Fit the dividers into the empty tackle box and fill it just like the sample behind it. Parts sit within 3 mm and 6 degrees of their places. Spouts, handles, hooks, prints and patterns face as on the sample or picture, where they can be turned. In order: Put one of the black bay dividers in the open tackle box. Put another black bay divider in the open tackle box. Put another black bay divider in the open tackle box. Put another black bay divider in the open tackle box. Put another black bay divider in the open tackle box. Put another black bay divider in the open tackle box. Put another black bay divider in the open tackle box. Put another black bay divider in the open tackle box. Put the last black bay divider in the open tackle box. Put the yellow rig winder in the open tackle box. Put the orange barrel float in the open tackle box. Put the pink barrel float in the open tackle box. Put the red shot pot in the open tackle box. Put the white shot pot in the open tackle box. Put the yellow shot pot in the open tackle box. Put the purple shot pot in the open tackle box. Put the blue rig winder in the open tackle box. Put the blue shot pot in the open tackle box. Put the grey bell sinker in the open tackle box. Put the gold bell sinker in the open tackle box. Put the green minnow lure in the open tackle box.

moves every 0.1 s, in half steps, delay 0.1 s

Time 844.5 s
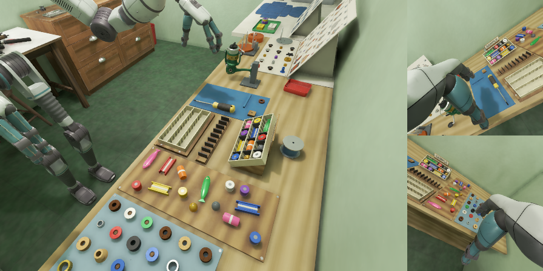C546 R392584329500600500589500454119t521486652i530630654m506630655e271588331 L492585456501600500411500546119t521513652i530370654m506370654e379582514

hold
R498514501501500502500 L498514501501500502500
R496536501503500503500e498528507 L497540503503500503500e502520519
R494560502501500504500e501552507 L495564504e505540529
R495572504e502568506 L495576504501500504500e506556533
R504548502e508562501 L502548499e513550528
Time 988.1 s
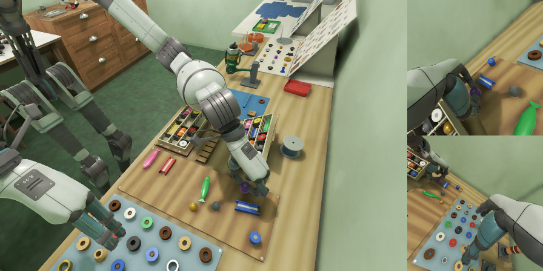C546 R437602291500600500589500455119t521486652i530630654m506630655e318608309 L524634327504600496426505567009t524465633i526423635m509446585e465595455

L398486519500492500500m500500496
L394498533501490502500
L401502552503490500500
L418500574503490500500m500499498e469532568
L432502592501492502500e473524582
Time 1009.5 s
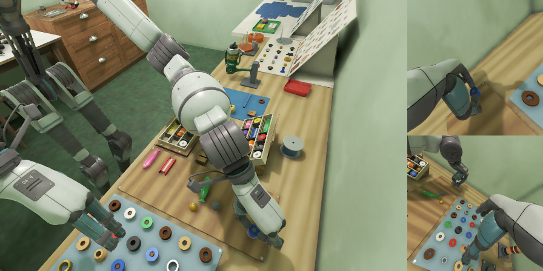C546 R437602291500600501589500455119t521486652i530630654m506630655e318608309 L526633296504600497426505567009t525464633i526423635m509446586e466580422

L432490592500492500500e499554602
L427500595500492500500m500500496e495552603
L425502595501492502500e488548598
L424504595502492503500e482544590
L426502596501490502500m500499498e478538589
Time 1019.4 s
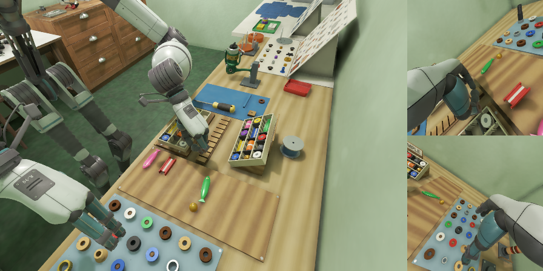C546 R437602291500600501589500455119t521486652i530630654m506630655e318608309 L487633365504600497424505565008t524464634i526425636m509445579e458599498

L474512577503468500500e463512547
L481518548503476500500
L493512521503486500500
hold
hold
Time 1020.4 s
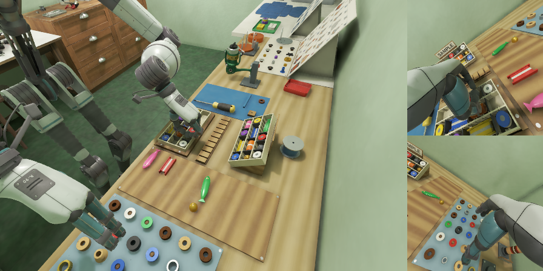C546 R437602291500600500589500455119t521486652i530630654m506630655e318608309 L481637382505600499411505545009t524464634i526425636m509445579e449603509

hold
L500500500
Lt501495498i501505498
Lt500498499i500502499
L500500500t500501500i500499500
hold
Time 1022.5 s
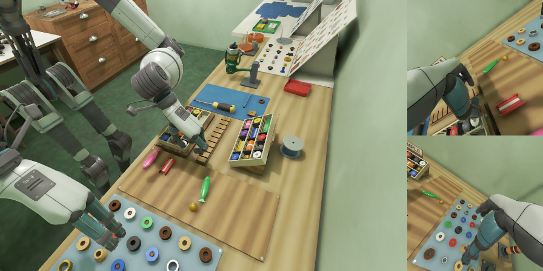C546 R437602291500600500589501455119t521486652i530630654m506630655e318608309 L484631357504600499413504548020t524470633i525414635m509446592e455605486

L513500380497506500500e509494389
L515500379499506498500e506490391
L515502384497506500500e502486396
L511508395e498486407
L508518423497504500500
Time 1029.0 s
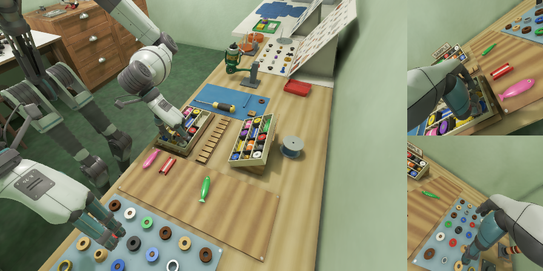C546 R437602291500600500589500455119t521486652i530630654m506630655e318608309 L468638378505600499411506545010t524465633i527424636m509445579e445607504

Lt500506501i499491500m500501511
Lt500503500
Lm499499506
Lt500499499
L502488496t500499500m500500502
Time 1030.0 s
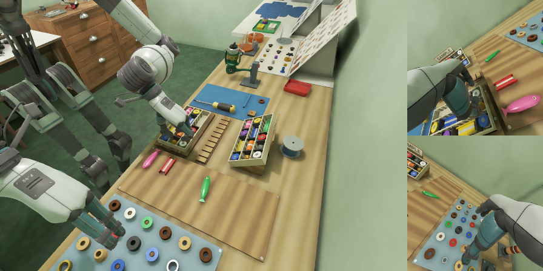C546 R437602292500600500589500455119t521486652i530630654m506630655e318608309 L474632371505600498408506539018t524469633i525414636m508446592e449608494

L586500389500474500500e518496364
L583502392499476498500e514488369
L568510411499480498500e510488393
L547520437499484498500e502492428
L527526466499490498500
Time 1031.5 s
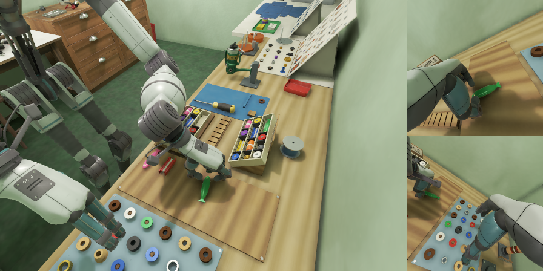C546 R437602291500600500589500455119t521486652i530630654m506630655e318609309 L498641337504600500401504514018t524469633i525414636m508446592e451607453

L500520500
hold
L500506500
hold
Lt501499500i500502500
Lt500495500i500505500
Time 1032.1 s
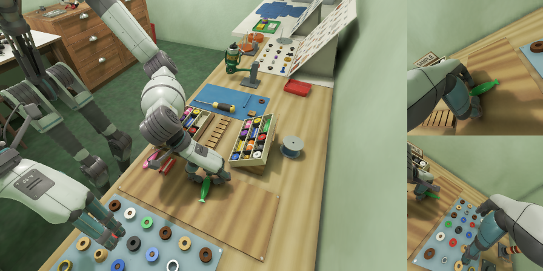C546 R437602291500600500589500455119t521486652i530630654m506630655e318608309 L498645337504600499401504514018t524469633i525415635m508446592e449608454

hold
Li500505500
Li501505500
hold
Lt501498500i501505500
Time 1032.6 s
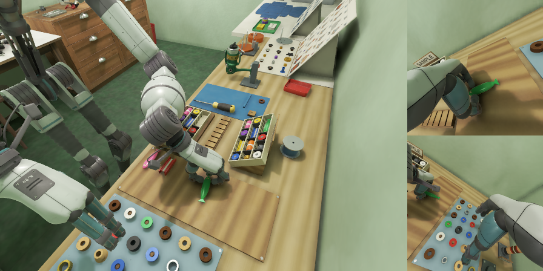C546 R437602291500600500589500455119t521486652i530630654m506630655e318609309 L498645337504600499401504514010t524464633i526422635m508446592e449608454

Lt500498500i500504500
Lt500497501i500504501
Lt501501500i499500500
Lt501499499i500501499m500500499
Lt501497498i501503498m500501496
L500500500t501496499
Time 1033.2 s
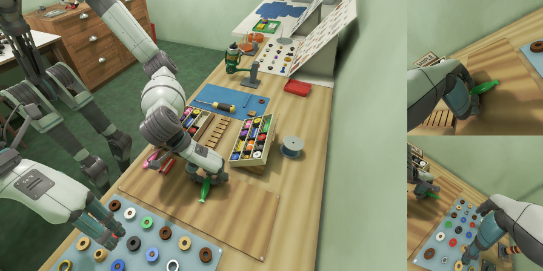C546 R437602291500600500589500455119t521486652i530630654m506630655e318609309 L498645337504600499401504514007t524463632i527425634m508446591e449608454

L500476500t501495499i501505499m500500496e511492501
L500448500i500504499m500500496e519486498
L501424502t500497500m500500496e521482494
L498422504500506500500t500499500i500502499m500500496e522482498
L498440514500528500500m500500497e530482535
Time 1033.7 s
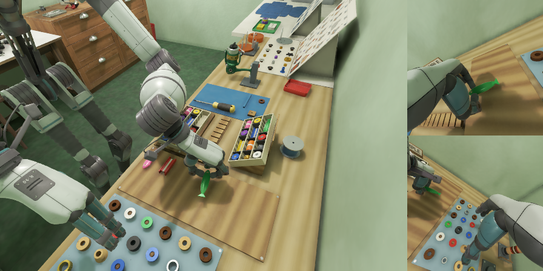C546 R437602291500600500589500455119t521486652i530630654m506630655e318609309 L498634337504600499401505514006t524462633i527426635m508446585e452606453

L497468528500554500500t500497499i501503499m500499497e538480577
L497488545500568500500e542476612
L495492555498574501500t500496499i501504499m500499498
L493498559500576503500t500495498i500504498m500499497
L492500555500578503500i500505498
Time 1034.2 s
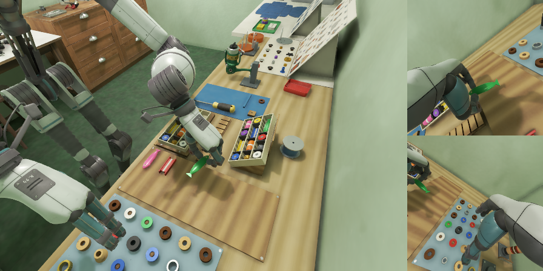C546 R437602291500600501589500455119t521486652i530630654m506630655e318608309 L497627346504600498421505561006t524462633i527426635m508445581e461600473

L494500551498578501500e542442605
L494500551497576502500t501494498i501506498e542434592
L494500551498576504500
L494500551498578504500
L496500549498578504500
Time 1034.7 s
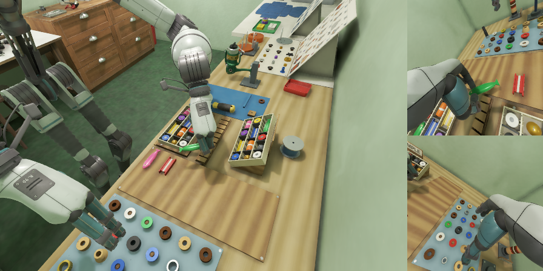C546 R437602291500600500589500455119t521486652i530630654m506630655e318608309 L494627359503600496478504597006t524462633i527427635m508444579e472586497

L497500551498576504500
L494502551494574499500
L492502552488574494500
L494502553484574492500
L495500552481574492500
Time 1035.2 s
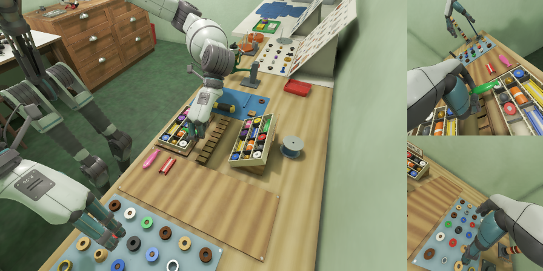C546 R437602291500600500589500455119t521486652i530630654m506630655e318608309 L492627373502599488549510586006t524462633i527427635m508444579e476574508

L495502552480574490500
L494504551480574490500
L494502551480572490500
L495502552483572491500
L493504559481572489500e507488499
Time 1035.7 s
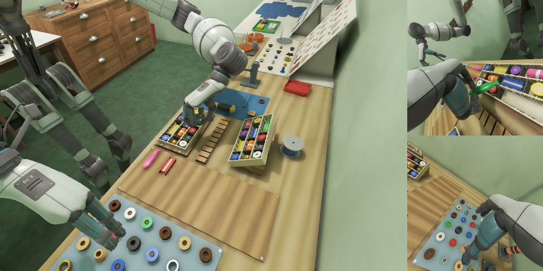C546 R437602291500600500589500455119t521486652i530630654m506630655e318608309 L491627385499596470589514542006t524462633i527427635m508444579e476574510

L494506563481572489500e508486504
L496508559481574489500e509488498
L497510548484572490500e511492489
L499508531487560490500e512492483
L499512518489544493500
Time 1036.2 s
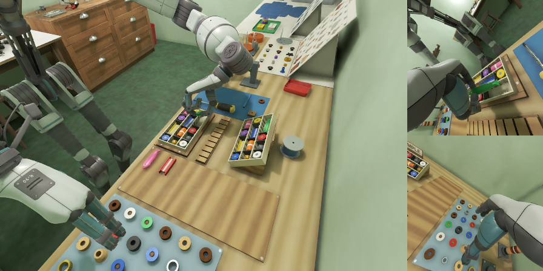C546 R437602291500600500589500455119t521486652i530630654m506630655e318609309 L489628398485590459598506479006t524462633i527427635m508444579e477572510

L499508508495524497500
Lt500495499
L501500502502502499500t500497499i501503498
Lm500500502
L502502499503500500500m500501503
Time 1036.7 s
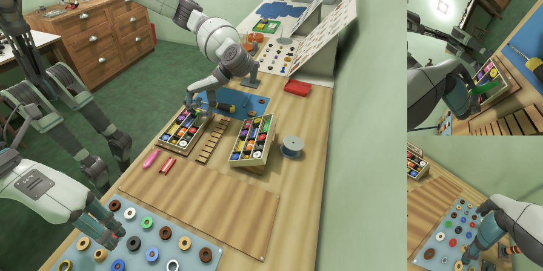C546 R437602291500600500589500455119t521486652i530630654m506630655e318609309 L488629400481589458593503464006t524462633i527426635m508444579e478571508

L503502500510500497500i500503499m500501503
L505506503516500495500m500500502
L504512505513500497500
L501522504
L500524503
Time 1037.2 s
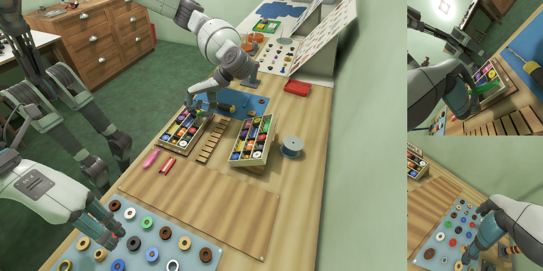C546 R437602291500600500589500455119t521486652i530630654m506630655e318609309 L489632401483592466593504464006t524462633i527426636m508445583e479571505

L500524500
L499524498
L499522498
L500514500
Lt501497499m500500501
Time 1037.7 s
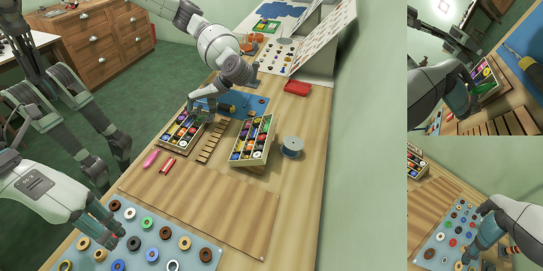C546 R437602291500600500589500455119t521486652i530630654m506630655e318609309 L489638401483592466593504464006t524462633i527426636m508445583e478574504

hold
hold
Lt500499500i500502499
Lt499500500i500501500m500500499
Lt500501500i500499500
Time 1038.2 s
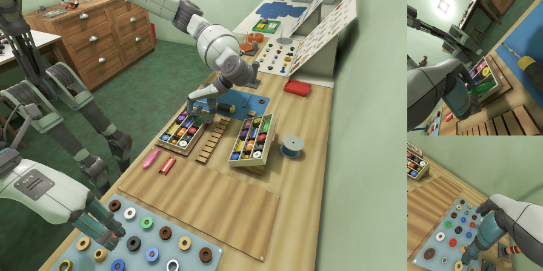C546 R437602291500600500589500455119t521486652i530630654m506630655e318609309 L489638401483592466593504464006t524462633i527426636m508445583e478573504

hold
Lt500501500i500498500
Lt500502500
Lt500505500i499494500m500500501
Lt501508501i499491499m500501505
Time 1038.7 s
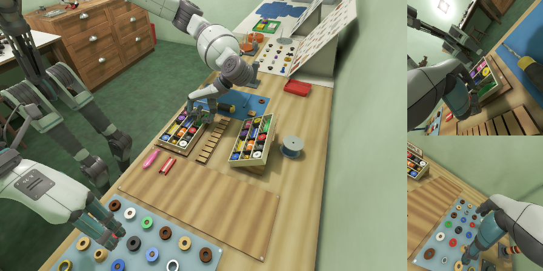C546 R437602291500600500589500455119t521486652i530630654m506630655e318609309 L489638401483592466593504464010t524464633i527424636m508445583e478573504

Lt500508501i498489499m500500507
Lt500504500i499493500m500500507
Lt500500499m500500505
Li500499500m500500503
L500486500m500500502
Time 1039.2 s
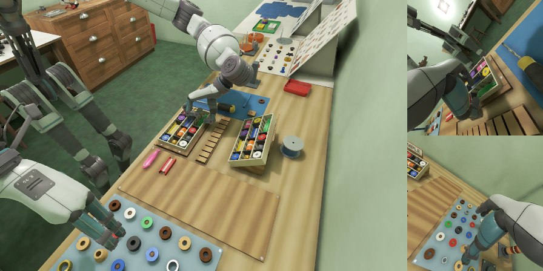C546 R437602291500600500589500455119t521486652i530630654m506630655e318609309 L489638401483592466593504464022t524472633i525413635m508446591e478573504

L501462502
L501452504504484502500
L501464507511460504500e497484535
L500482510516440508500e488488550
L503486510517430509500
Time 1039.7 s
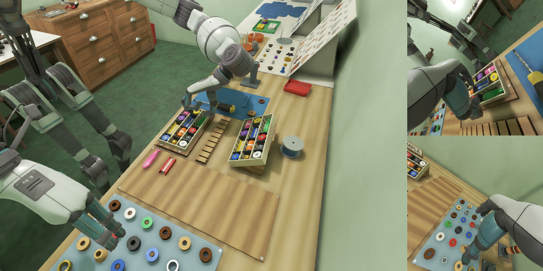C546 R437602291500600501589500455119t521486652i530630654m506630655e318609309 L489630402488594468598507482022t524471633i525412635m508445593e479571508

L503490510517426509500
L501490512517426509500
L503492513517428509500
L504492512517428509500e479478560
L506492511517426509500
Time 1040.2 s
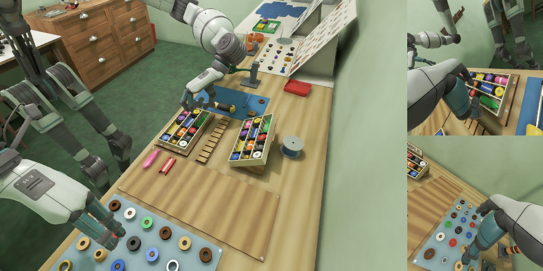C546 R437602291500600501589500455119t521486652i530630654m506630655e318609309 L491627405498598480588511546022t524471633i525412635m508445593e473569523

L506492511517426509500
L504494512516426508500
L506494511518426506500
L506494511519426505500
L505492509520426502500
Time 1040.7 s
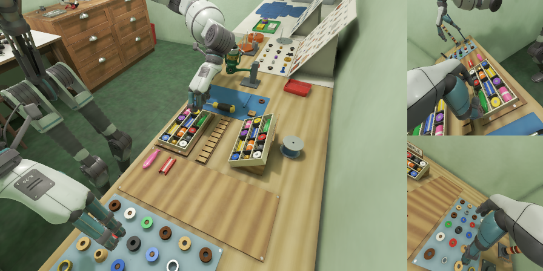C546 R437602291500600500589500455119t521486652i530630654m506630655e318608309 L492625409498600499534502594022t524471633i525412635m508445593e468561537

L505492509520428500500
L506494511520428500500
L506494511521428501500
L507494509521426501500e504504492
L507494509523426500500e509510483
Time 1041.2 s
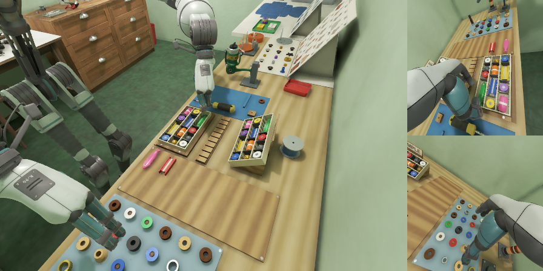C546 R437602291500600500589500455119t521486652i530630654m506630655e318608309 L493623412493599513476485596022t524471633i525412635m508445593e467559540

L507494509523428500500
L509494511523428500500
L509494511523428500500
L507496509523434500500
L507496509520446500500
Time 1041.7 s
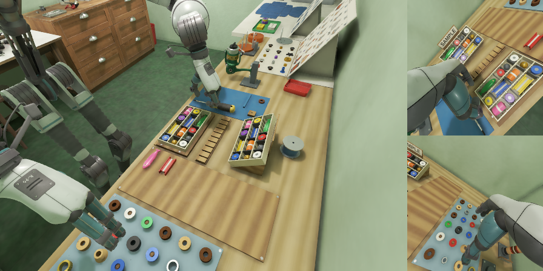C546 R437602291500600500589500455119t521486652i530630654m506630655e318608309 L495622415478595523421468553022t524471633i525412635m508445593e470565531

L505498506514464499500
L501500504508484501500
hold
hold
hold
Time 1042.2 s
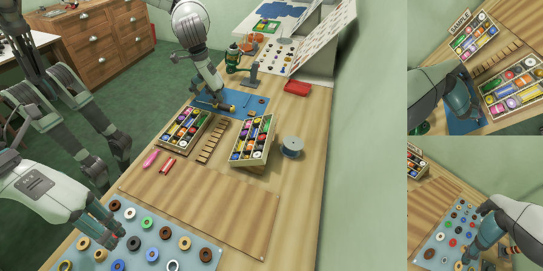C546 R437602291500600500589500455119t521486652i530630654m506630655e318608309 L495621417473593525414465537022t524471633i525412635m508445593e471568527

Lt505498502i500496502m500500502
Lt532482504i499475508m499501519
Lt555458494i501441504m497464555
Lt556436477i505429491m497400553
Lt529427460i512439477m499375517
Lt496438461i510471483m501405483
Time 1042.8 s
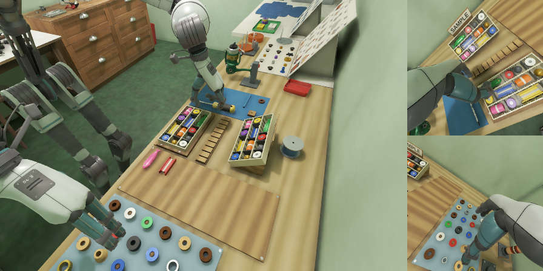C546 R437602291500600500589500455119t521486652i530630654m506630655e318608309 L495621417473593526414465537030t578435631i525357641m506412649e471568527

Lt483461474i508489490
Lt488484490i502502502m500491493
L500500500t496505505i494527522m499526516
Lt494526515i489566535m499584519
Lt481544516i490598526m501619478
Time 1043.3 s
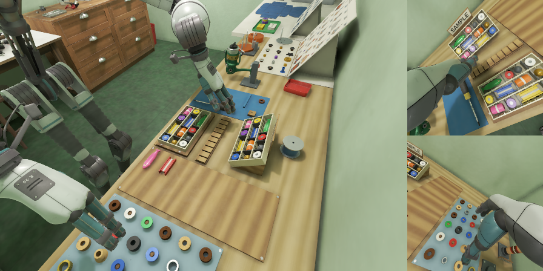C546 R437602291500600500589500455119t521486652i530630654m506630655e318608309 L495621416473593525414465537026t575374593i535333630m506323637e471568527

Lt466555505i497587508m503595445
Lt464547495i500551497m502544444
Lt474531492i501519496
Lt487511494m501501491
Lt494502494
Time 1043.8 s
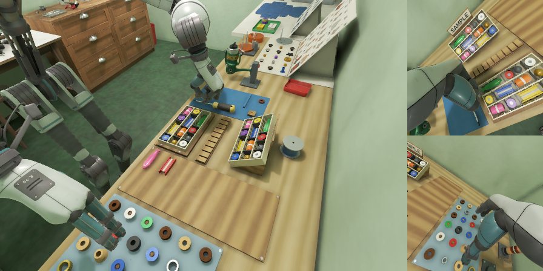C546 R437602291500600500589500455119t521486652i530630654m506630655e318608309 L495621416473593525414465537000t537441606i525435655m508445596e471568527

L492504503494502492500t498501498
L477510510483508478500t498501498
L458518518470514465500e448482589
L443524524463518456500i500502499e428474610
L437528527460520452500
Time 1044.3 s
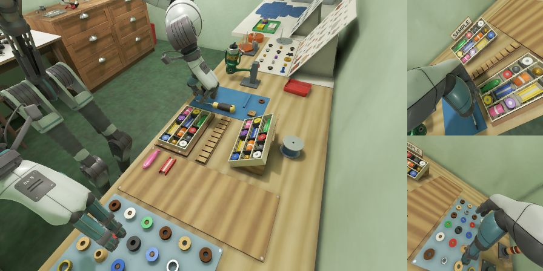C546 R437603291500600501589500455119t521486652i530630654m506630655e318609309 L492623417488598516413482545000t530445600i526439654m509445593e466566536

L442526523463518456500
L451526518465518462500i500501500
L461526515467516465500i500502500
L473530514472514468500i500501500
L480534510477512475500
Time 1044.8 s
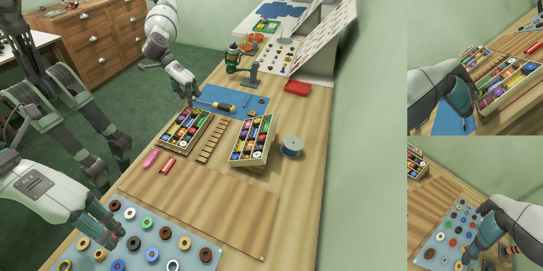C546 R437602291500600501589500455119t521486652i530630654m506630655e318608309 L479630421527595482424533557000t530445600i526441653m509445593e444561560

L489532506488508484500
L494524502i500501500e491506502
L500512500e502502499
Li500501500
hold
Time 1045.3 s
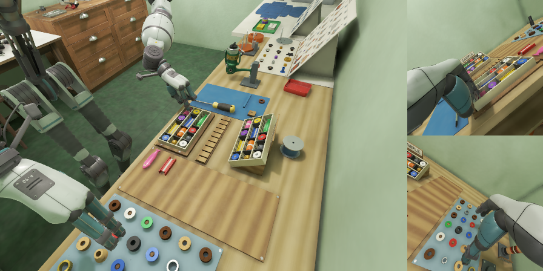C546 R437602291500600500589500455119t521486652i530630654m506630655e318608309 L478635422535590473431544557000t530445600i526440654m509445593e441562562

hold
hold
L500502500i500501500
L500504500
hold
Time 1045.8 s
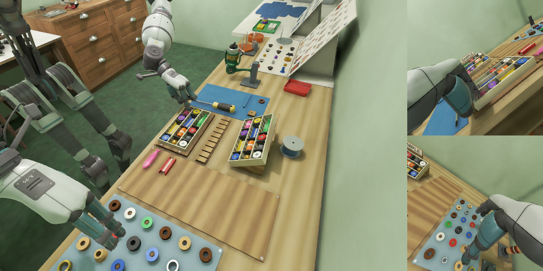C546 R437602291500600500589500455119t521486652i530630654m506630655e318608309 L478636422534590473431544557000t530445600i526440654m509445593e441563562

hold
L499502498500486500500
L496502495500470500500
L494502492500454500500
L491502492500448500500e473604440
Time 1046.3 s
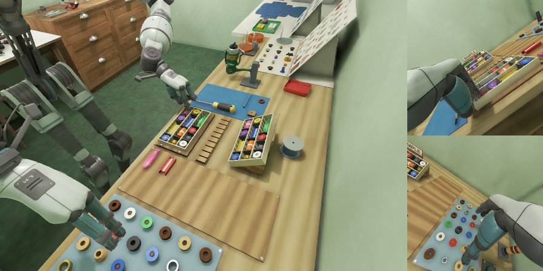C546 R437602291500600500589500455119t521486652i530630654m506630655e318608309 L478636422537590476425544550000t530446600i526440654m509445593e440568560

L491502492500452500500e475596439
L493502495503464500500
L498502497503478500500
hold
L500494500
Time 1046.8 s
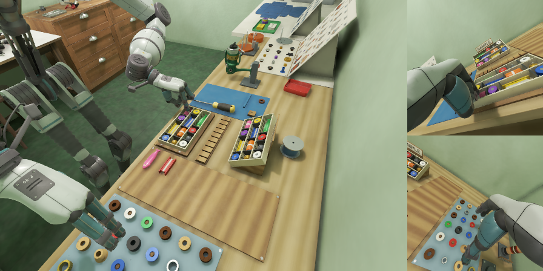C546 R437602291500600500589500455119t521486652i530630654m506630655e318608309 L476636421542590490412543521000t530446600i526440654m509445593e434588547

L500486500
L498476494500506500500
L492470483501514502500
L483478462501524504500
L475496446503532508500e525492490
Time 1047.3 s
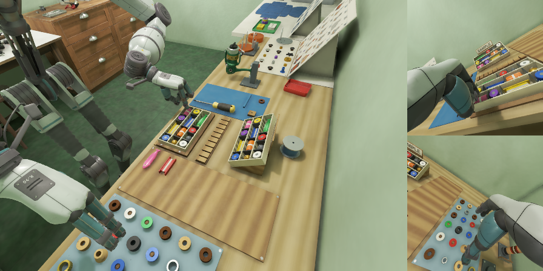C546 R437602291500600500589500455119t521486652i530630654m506630655e318608309 L476631420542590489413543525000t530446600i526440654m509445593e435586548

L480514455502526506500e520496490
L489524476501516504500
L494526492
L499520498
hold
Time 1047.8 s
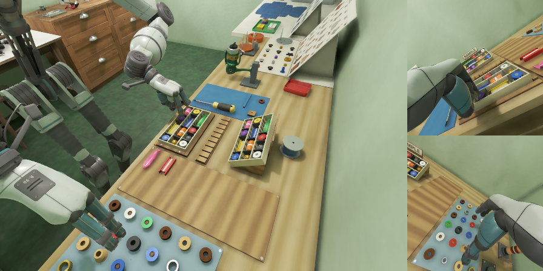C546 R437602291500600500589500455119t521486652i530630654m506630655e318608309 L471634411536592484417539541000t530446600i526440654m509445593e438586546

L500504500
hold
hold
L499502498
L499502496
L499502496
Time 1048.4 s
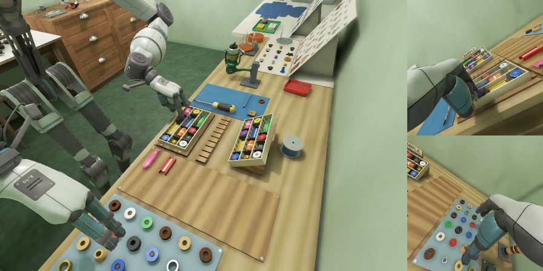C546 R437602291500600500589500455119t521486652i530630654m506630655e318608309 L471635411535592484418539541000t530446600i526440654m509445593e438586546

hold
L500494500
L500484497500502500500
L512474483500510500500
L526472465500518500500
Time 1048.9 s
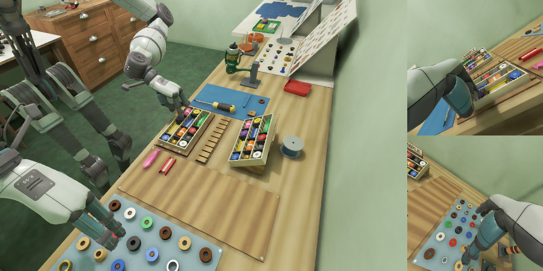C546 R437602291500600500589500455119t521486652i530630654m506630655e318608309 L471633410535592483418539542000t530446600i526440654m509445593e439586545

L548482435500524500500e551488470
L562496413500530500500e559494451
L553512425498528501500e546496461
L531524455498520501500e525496480
L511526481498512501500
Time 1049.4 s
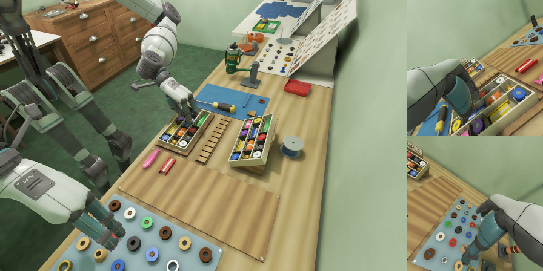C546 R437602291500600500589501455119t521486652i530630654m506630655e318608309 L482631394531592477428539558000t530446600i526440654m509445593e449584538

L502520496
L498514501
hold
hold
L504504502
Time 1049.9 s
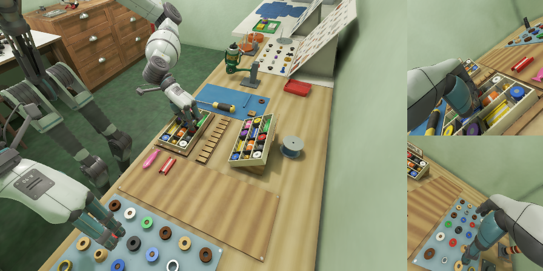C546 R437602291500600500589500455119t521486652i530630654m506630655e318608309 L483636392530592475431539561000t530446600i526440654m509445593e450584537

L507502505
hold
L502502503
L501496502
L500486500
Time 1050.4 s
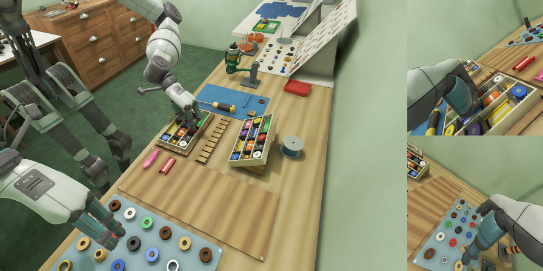C546 R437602291500600500589500455119t521486652i530630654m506630655e318608309 L484635392529592475431539561000t530446600i526440654m509445593e450584538

L494476499499500498500
L483472498498500497500
L457482493496500495500
L437498491495500494500
L448516492496500495500e473526495
